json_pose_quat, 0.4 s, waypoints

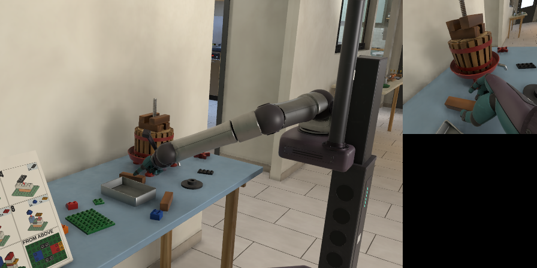R 581 418 52, 72 16 -67, 22 -97 0, 28, tips 14 17 124, 15 77 125, 7 43 74, -10 40 66, -22 39 60. Base. Camera -402 1540 620, 52 -81 -27, -83 -55 5
{"arm": {"position": [0.581, 0.418, 0.052], "rotation": [0.044, -0.908, -0.104, -0.404], "gripper": 0.028, "thumb": [0.014, 0.017, 0.124], "index": [0.015, 0.077, 0.125], "middle": [0.007, 0.043, 0.074], "ring": [-0.010, 0.040, 0.066], "little": [-0.022, 0.039, 0.060]}, "base": [0.000, 0.000, 0.000]}

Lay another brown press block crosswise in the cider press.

{"arm": {"position": [0.581, 0.420, 0.026], "rotation": [0.045, -0.907, -0.104, -0.405], "gripper": 0.017, "thumb": [0.016, 0.026, 0.124], "index": [0.016, 0.068, 0.125], "middle": [0.007, 0.043, 0.073], "ring": [-0.010, 0.040, 0.065], "little": [-0.021, 0.039, 0.058]}}
